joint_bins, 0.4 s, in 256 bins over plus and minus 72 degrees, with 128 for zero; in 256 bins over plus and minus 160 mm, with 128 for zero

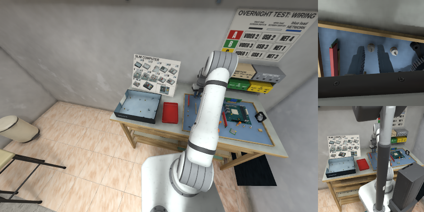R joints 25 47 84 0 49 -21, 620 -265 885, -1 0 -100, -7 -100 0, 22. Torso joints 505. Base. Camera 1 141 1536, 64 -8 -76, -12 -99 0

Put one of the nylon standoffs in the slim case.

128 129 128 128 127 128 0 128 128 128 128
